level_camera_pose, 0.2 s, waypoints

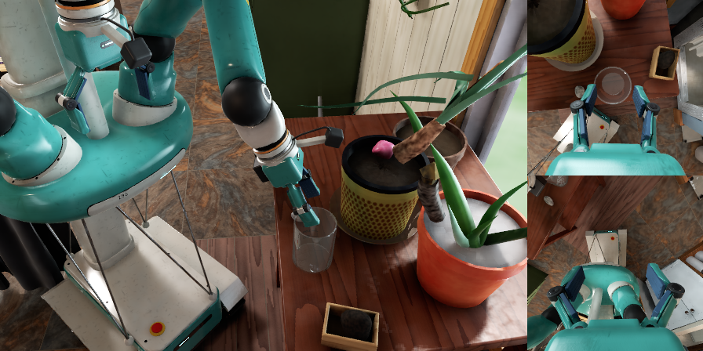R -210 337 508, 0 100 0, -66 0 -75, 96. L 75 552 534, 45 89 -5, -11 0 -99, 60. Camera 711, -1 67 74, 100 2 0
R447584377500600500434500425096 L519638383545589495489500401060

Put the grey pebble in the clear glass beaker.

R448584377500600500434500425096 L516639397533594497494499400060
